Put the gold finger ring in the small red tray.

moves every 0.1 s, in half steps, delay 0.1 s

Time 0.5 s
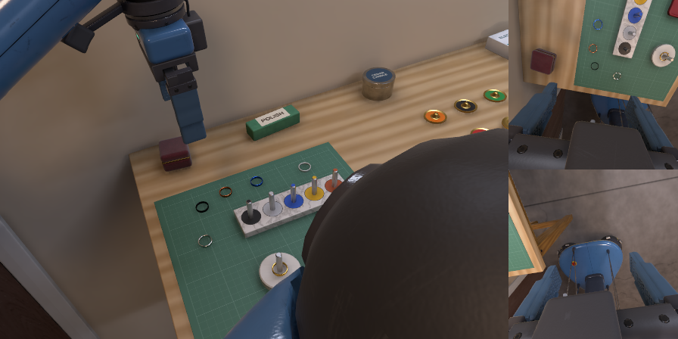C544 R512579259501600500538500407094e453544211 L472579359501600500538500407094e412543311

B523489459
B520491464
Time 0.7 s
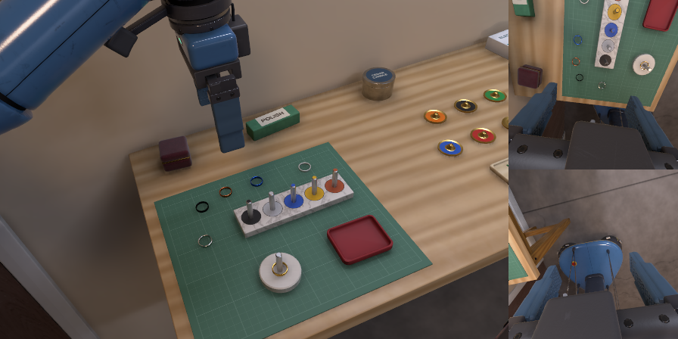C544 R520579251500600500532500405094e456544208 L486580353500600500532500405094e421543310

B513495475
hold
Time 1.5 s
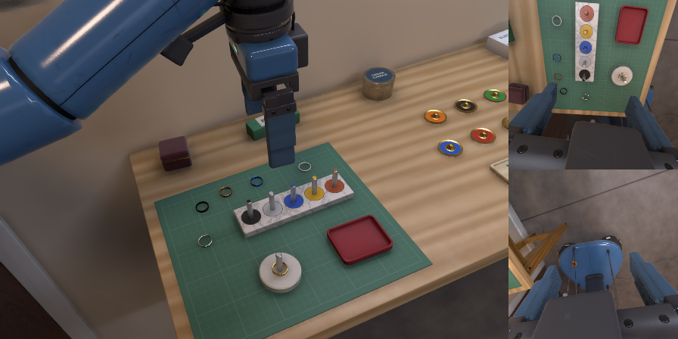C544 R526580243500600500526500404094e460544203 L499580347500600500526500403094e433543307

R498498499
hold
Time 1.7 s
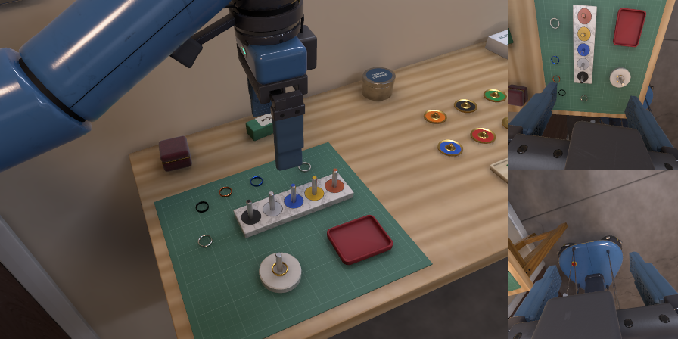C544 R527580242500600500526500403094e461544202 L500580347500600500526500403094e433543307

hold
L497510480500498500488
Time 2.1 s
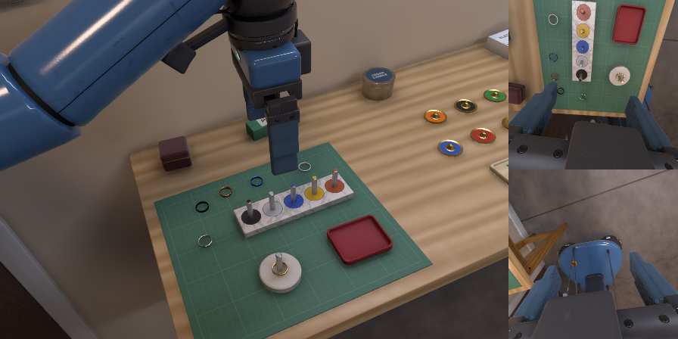C544 R525579243500600500526500404094e460544203 L498581344500600500527500404094e433544306

L498554436500496500460
L495564441500494500460
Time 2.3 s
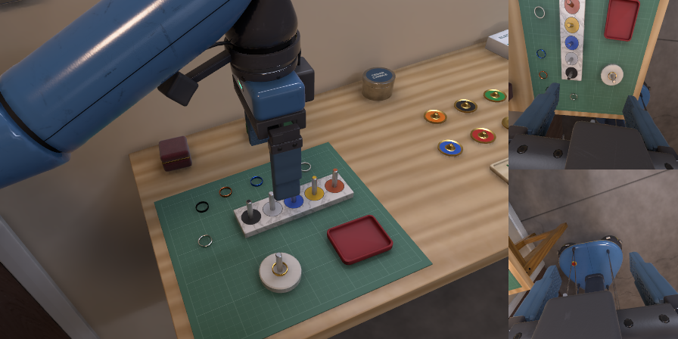C544 R526580243500600500526500404094e460544203 L498586338500600500529500404080e430545303

L495568450500494500467
L494568463498496499500
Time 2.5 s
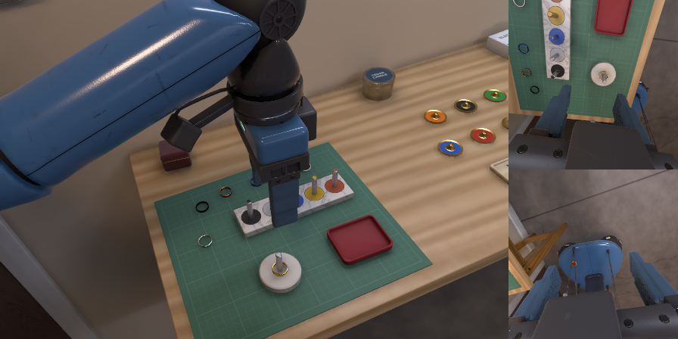C544 R526580242500600500526500404094e461544202 L498596330499600500531501405044e425547299

L496562478498496499500
L499548488
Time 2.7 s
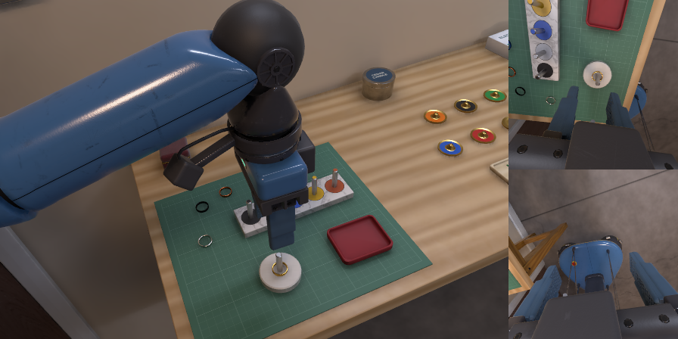C544 R526579243500600500526500404094e461544203 L497601328500600500532500405040e424547298

L502532496501498498500
L501514498
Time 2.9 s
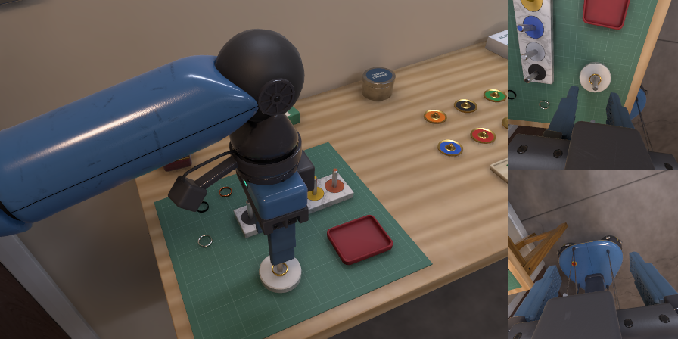C544 R526579243500600500526500404094e461544203 L497606327500600500533500406040e423547297

L498502499
hold
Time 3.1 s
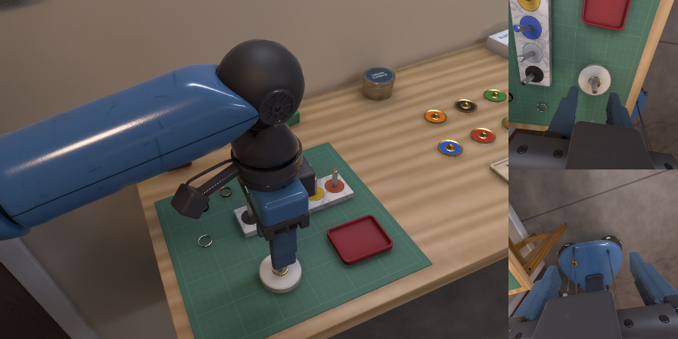C544 R526580243500600500526500404094e461544203 L498607327500600500534500406040e423547297

hold
hold
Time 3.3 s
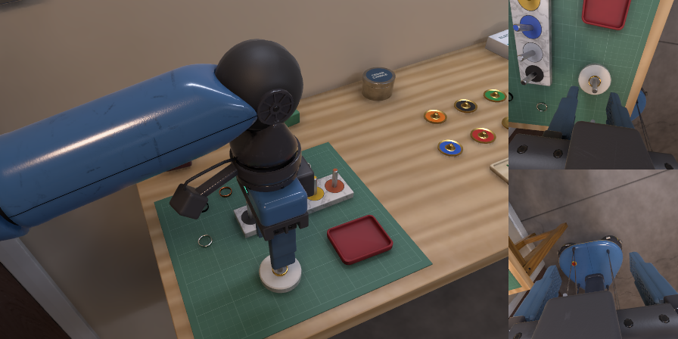C544 R526579243500600500526500404094e461544203 L497607327500600500534500406040e423547297

hold
L503500499
hold
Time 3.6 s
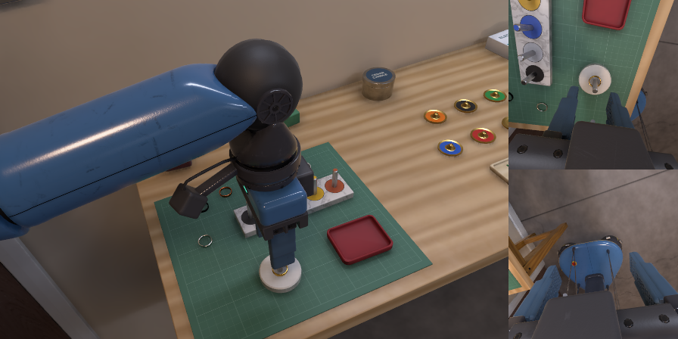C544 R526580243500600500526500404094e461544203 L497607327500600500534500406040e423547297

hold
L500498500
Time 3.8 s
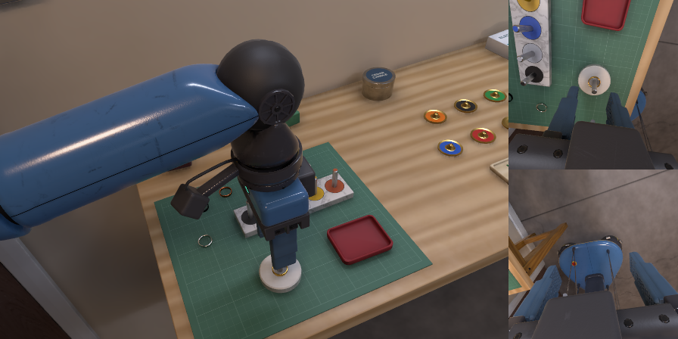C544 R526580243500600500526500404094e461544203 L498607327500600500534500406040e423547297

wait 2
L503514499500500500497
L504530497499500502494
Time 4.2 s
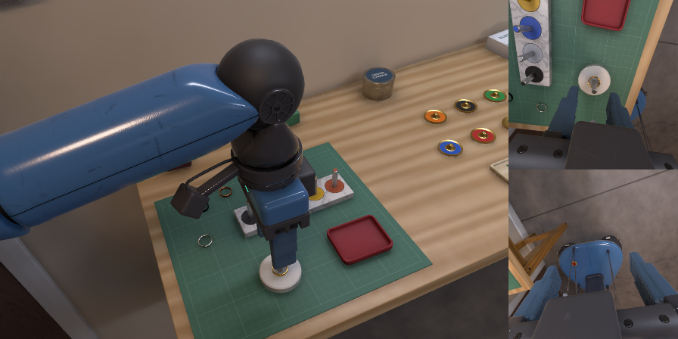C544 R526579243500600500526500404094e461544203 L498607327500600500534500406040e423547297

L501538498
L500538500500500500492
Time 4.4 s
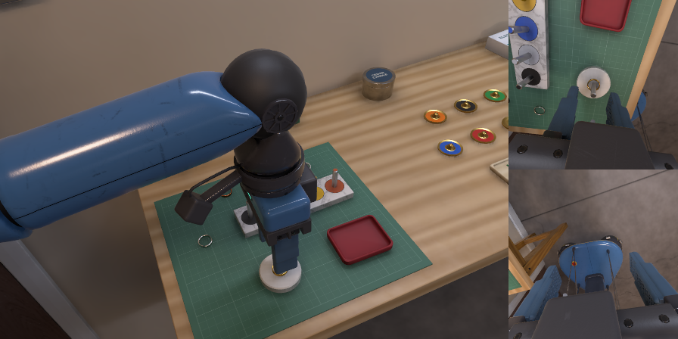C544 R526579243500600500526500404094e461544203 L498610326500600500534500406040e424547297

L500534500
L500526500
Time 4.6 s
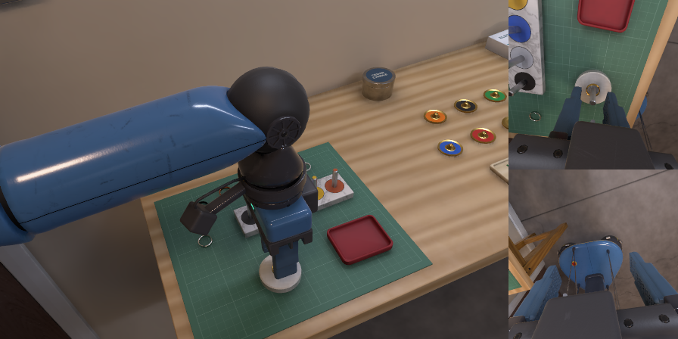C544 R526580243500600500526500404094e461544203 L498615326499600500534500406032e424547298

L498516499
L498508499
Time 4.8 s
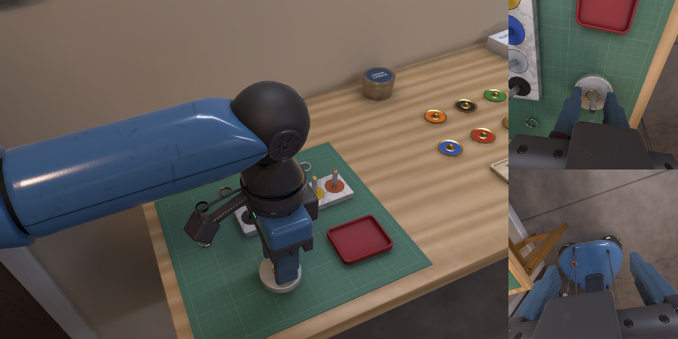C544 R526579243500600500526500404094e461544203 L498618327499600500534500406032e425547298

L500504500
hold
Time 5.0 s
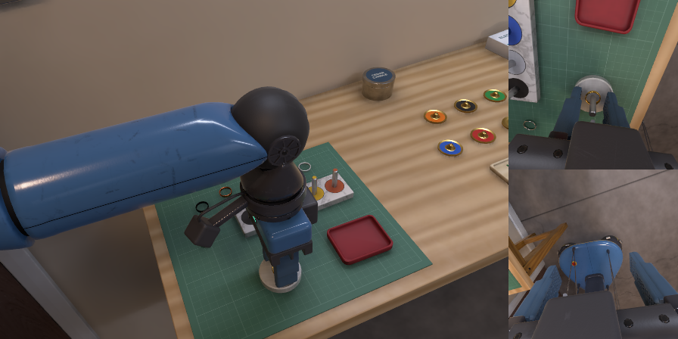C544 R526579243500600500526500404094e461544203 L498619326500600500534500406032e425547298

hold
L498498499500500500482
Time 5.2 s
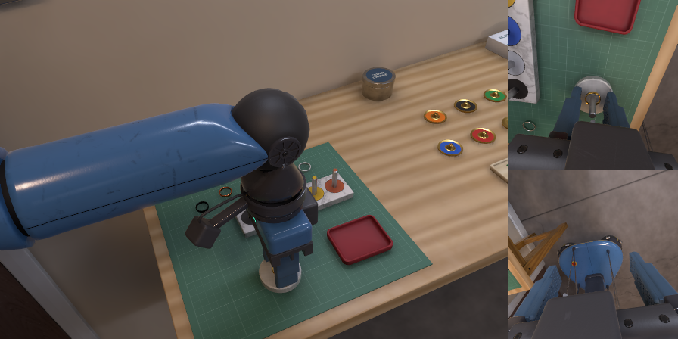C544 R526580243500600500526500404094e461544203 L498619327500600500534500406032e425547298

hold
L500500500
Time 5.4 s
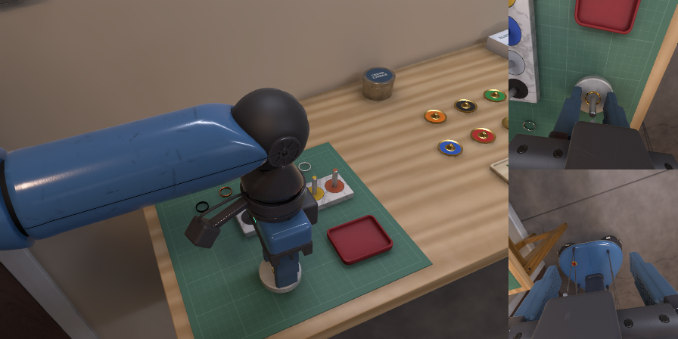C544 R526580243500600500526500404094e461544203 L498619326500600500534500406032e425547298

hold
hold
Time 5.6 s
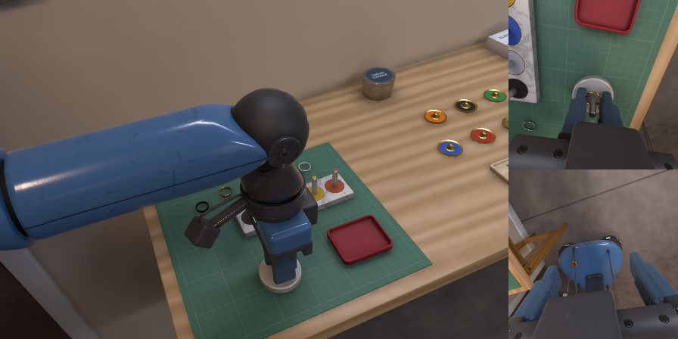C544 R526579243500600500526500404094e461544203 L498619326500600500534500406020e425547298

hold
L500500500500500500493
L500500500500500500504
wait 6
L498482499
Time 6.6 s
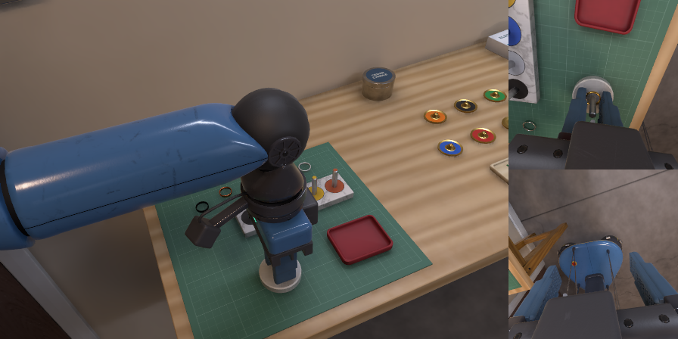C544 R526579243500600500526500404094e461544203 L498619326500600500534500406020e425547298

L498464499
L500448500
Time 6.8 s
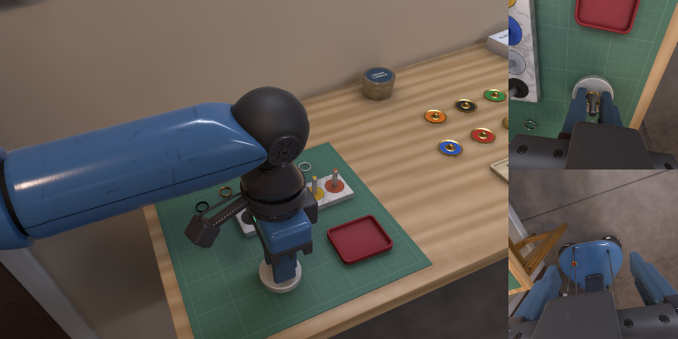C544 R526580243500600500526500404094e461544203 L498618326500600500534500406020e425547298

L504442502
L517452507
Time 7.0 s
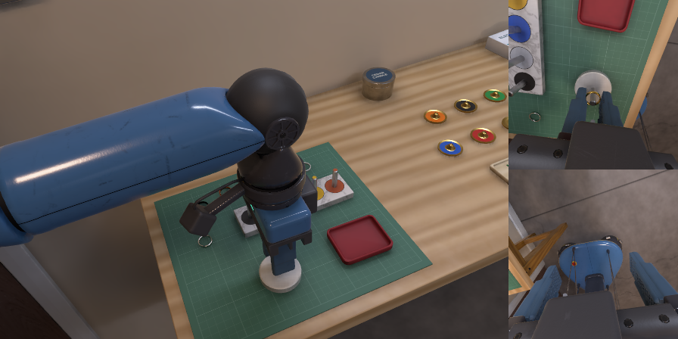C544 R526580243500600500526500404094e461544203 L498612326500600500534500406020e424547297

L534468513
L556484522500500500500
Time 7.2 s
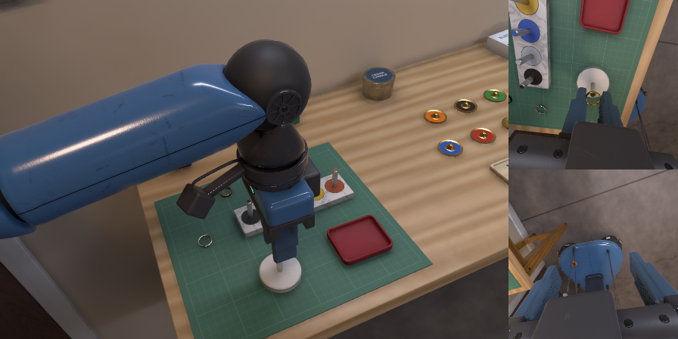C544 R526579243500600500526500404094e461544203 L500606327500600500534500406020e425547298

L572494531
L580500533
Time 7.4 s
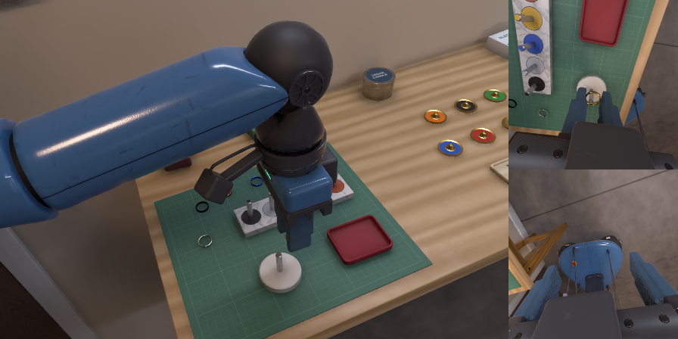C544 R526579243500600500526500404094e461544203 L507604330500600500534500406020e436543302

L578504532
L567520528
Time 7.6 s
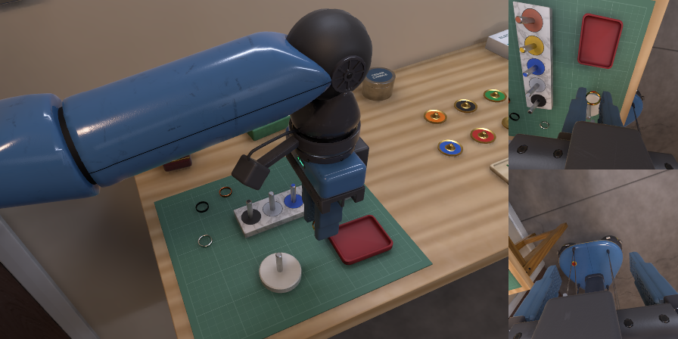C544 R526579243500600500526500404094e461544203 L514605333499600500534500406020e440541304

L551536522
L529542513
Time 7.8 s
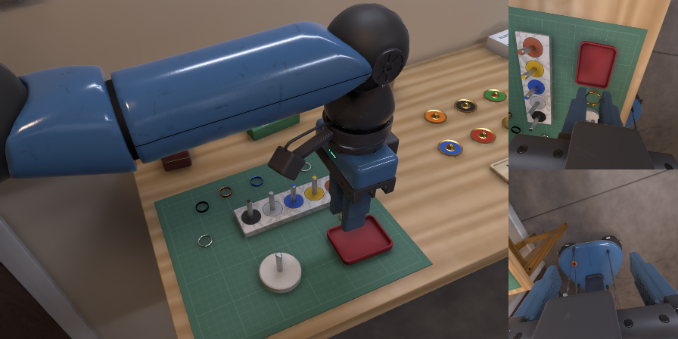C544 R526580243500600500526500404094e461544203 L522607336499600500534500406020e449537307

L513536505
L502522501
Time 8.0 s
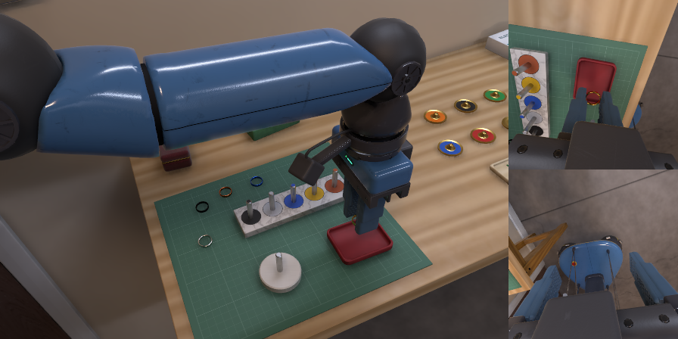C544 R526580243500600500526500404094e461544203 L526611338499600500534500406020e454533309

hold
hold
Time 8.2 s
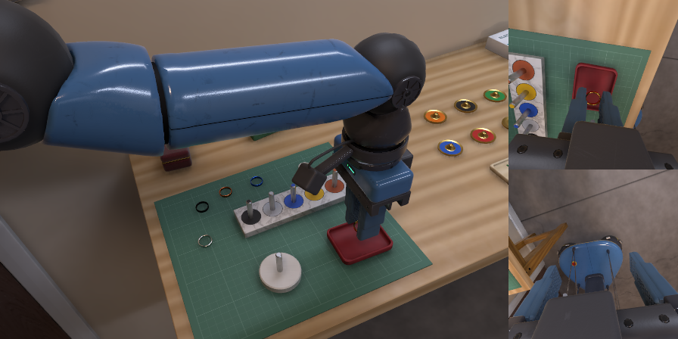C544 R526580243500600500526500404094e461544203 L526614338500600500534500406020e455532310

hold
L500514500
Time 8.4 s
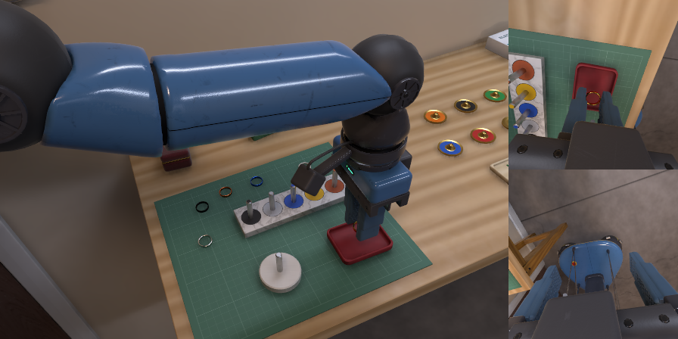C544 R526580243500600500526500404094e461544203 L526614338500600500534500406020e455532310

L498528499
L498528499
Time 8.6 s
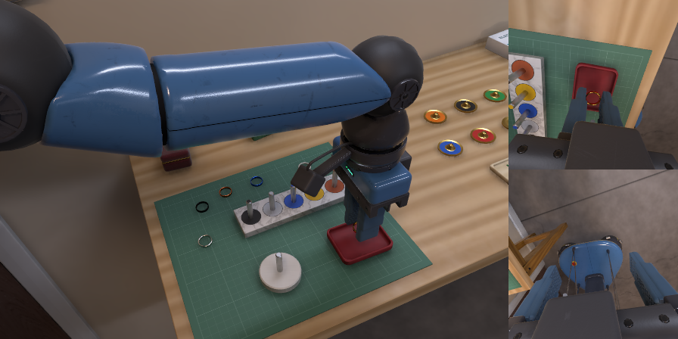C544 R526579243500600500526500404094e461544203 L526616338500600500534500406020e456531310

L500522500
L501514498
